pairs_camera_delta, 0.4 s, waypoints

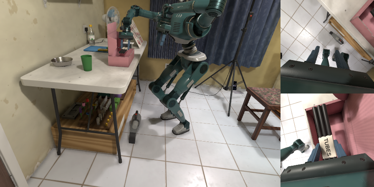R -123 -368 1336, -9 99 9, -99 -9 9, 43. L 129 -344 1121, -23 89 39, -37 -45 81, 50. Base. Camera 1153, 4 -88 -47

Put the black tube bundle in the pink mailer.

R: position x=-4 y=+53 z=+16 grip=-9 | L: position x=+0 y=+0 z=+0
